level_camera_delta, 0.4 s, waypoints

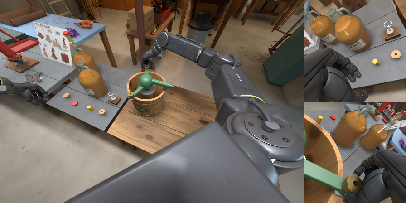R -33 425 551, -2 100 0, -97 -2 23, 15, tips 12 20 105, 15 57 105, 5 37 58, -9 35 52, -18 34 47. L -491 378 253, 3 97 -23, 1 -23 -97, 23, tips 13 -21 105, 18 -56 106, 4 -57 106, -11 -57 103, -23 -59 92. Base. Camera 691, 0 83 56, 100 0 0

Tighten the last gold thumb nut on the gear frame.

R500499500500500500507t503495500i497506500m500500499r500500500l500500500 L500500500t500500500m499500500r500499500l500500500 B500500500
